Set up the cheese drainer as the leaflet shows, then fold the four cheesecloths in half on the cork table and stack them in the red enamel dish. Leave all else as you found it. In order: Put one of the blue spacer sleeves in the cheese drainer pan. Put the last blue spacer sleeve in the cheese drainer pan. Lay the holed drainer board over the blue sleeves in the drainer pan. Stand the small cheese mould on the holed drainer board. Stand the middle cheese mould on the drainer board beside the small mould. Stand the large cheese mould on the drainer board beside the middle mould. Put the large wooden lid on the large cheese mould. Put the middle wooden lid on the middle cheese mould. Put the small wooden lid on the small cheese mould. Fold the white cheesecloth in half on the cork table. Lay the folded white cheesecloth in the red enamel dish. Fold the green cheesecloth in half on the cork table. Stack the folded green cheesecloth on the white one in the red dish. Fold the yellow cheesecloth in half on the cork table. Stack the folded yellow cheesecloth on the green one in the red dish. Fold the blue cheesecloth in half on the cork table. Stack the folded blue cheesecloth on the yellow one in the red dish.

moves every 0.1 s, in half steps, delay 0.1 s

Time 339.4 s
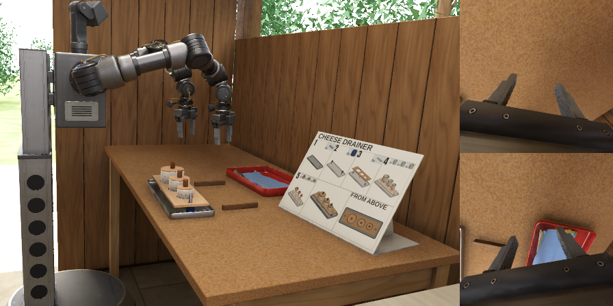C511 R490581700505600507558491581071e465489641 L446581731505600508557491581070e410488767

B460498546
B471499533
R506504498 L506502498 B483499518
R507504497
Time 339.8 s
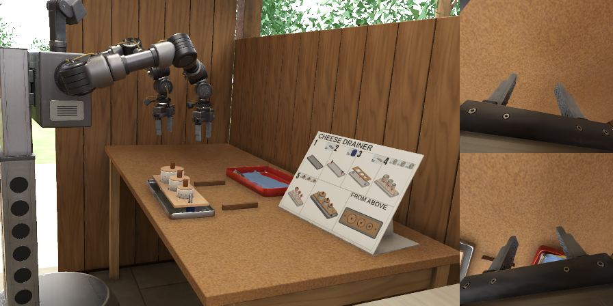C511 R471581713505600507547491588071e451489652 L423581738505600508546491588070e379488768

R507504497
L506502500
hold
hold
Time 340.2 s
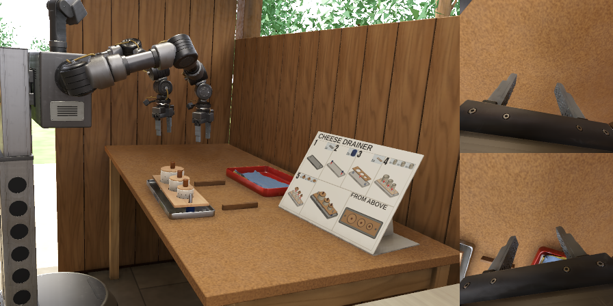C511 R471582712504600507547492588071e450489651 L424582737504600508546491588070e377488768

hold
hold
hold
hold
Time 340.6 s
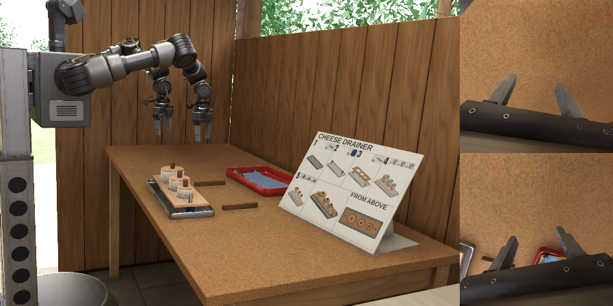C511 R471582712504600508547491588071e450489652 L423581737504600508546491588070e377488768

hold
hold
hold
hold
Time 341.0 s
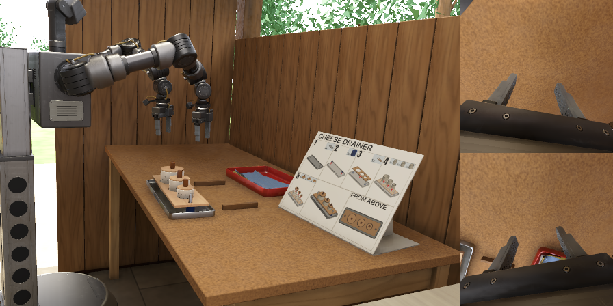C511 R471582712504600508546491588071e450489652 L423581737504600508546491588070e377488768

hold
hold
hold
hold
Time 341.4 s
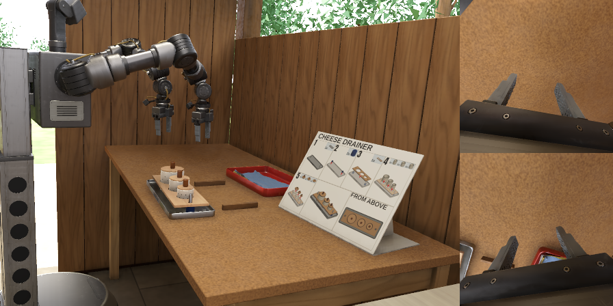C511 R471582712504600508547491588071e450489652 L423581737504600508546491588070e377488768

hold
hold
hold
hold
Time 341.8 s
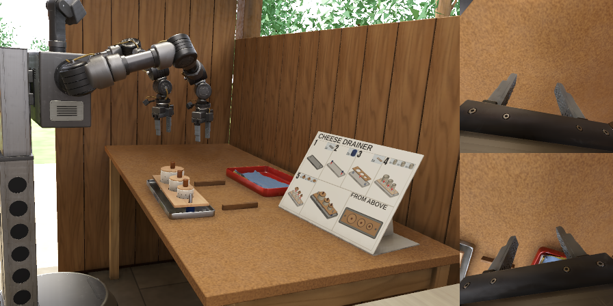C511 R471582712504600508547491588071e450489652 L423581737504600508546491588070e377488768

done
